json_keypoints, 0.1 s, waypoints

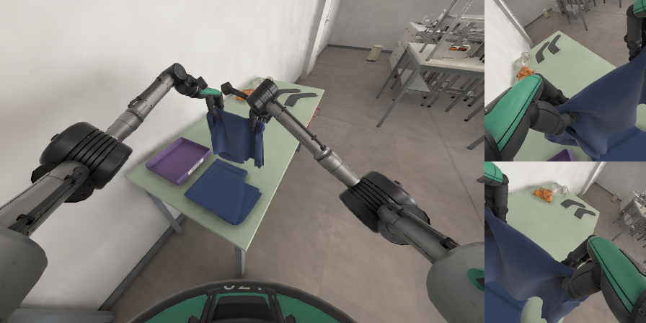R 608 -44 1110, 19 14 -97, 93 -35 13, 3, tips 14 32 124, 21 49 125, 3 52 125, -12 44 120, -27 78 110. L 687 92 1106, -2 -22 -97, -79 60 -12, 2, tips 21 -34 124, 22 -53 126, 2 -48 124, -11 -44 120, -27 -49 109. Base. Head 0 46. Camera 87 0 1459, 69 0 -73, 0 -100 0
{"right": {"points": [585.2, -61.3, 1227.1, 596.9, -40.1, 1109.0, 618.3, -48.1, 1111.9], "thumb": [13.6, 32.5, 123.6], "index": [21.4, 49.3, 125.3], "middle": [3.1, 51.9, 124.7], "ring": [-12.0, 43.9, 120.1], "little": [-27.1, 78.4, 109.6]}, "left": {"points": [689.3, 118.8, 1222.9, 678.0, 98.4, 1104.7, 695.2, 85.3, 1107.3], "thumb": [21.1, -33.9, 124.1], "index": [22.0, -52.9, 126.4], "middle": [2.1, -48.4, 124.1], "ring": [-11.3, -44.0, 120.0], "little": [-27.3, -48.7, 109.4]}, "base": [0.0, 0.0, 0.000], "head": [-0.001, 0.799]}

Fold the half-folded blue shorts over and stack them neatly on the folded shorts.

{"right": {"points": [568.6, -52.9, 1204.0, 580.4, -32.5, 1085.9, 599.1, -39.2, 1088.3], "thumb": [20.4, 73.4, 101.9], "index": [17.9, 23.9, 111.1], "middle": [5.3, 41.4, 118.6], "ring": [-11.6, 42.2, 119.1], "little": [-27.0, 78.2, 109.6]}, "left": {"points": [672.6, 130.3, 1199.7, 661.3, 109.9, 1081.5, 677.9, 97.7, 1083.9], "thumb": [21.2, -76.4, 100.0], "index": [17.8, -23.7, 111.4], "middle": [4.9, -39.5, 119.2], "ring": [-11.2, -42.8, 118.5], "little": [-27.9, -49.6, 109.1]}, "base": [0.0, 0.6, -0.001], "head": [0.013, 0.800]}
